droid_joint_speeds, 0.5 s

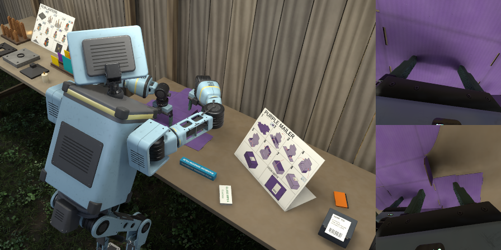R joints 121 21 -93 68 99 -82 47, 618 -106 110, -1 15 -99, 0 -99 -15, 70. L joints 111 19 -96 86 82 -81 66, 536 65 15, 1 0 -100, -2 -100 0, 103. Torso joints 372. Base. Camera -785 -965 1324, 66 42 -62, 57 -82 4

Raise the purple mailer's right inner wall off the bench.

[-0.07, 0.59, -0.12, 0.79, -0.20, 0.06, 0.15, 0.36, 0.00, 0.00, 0.00, 0.00, 0.00, 0.00, 0.00, 0.05, -0.001, 0.000, 0.000, 0.000]
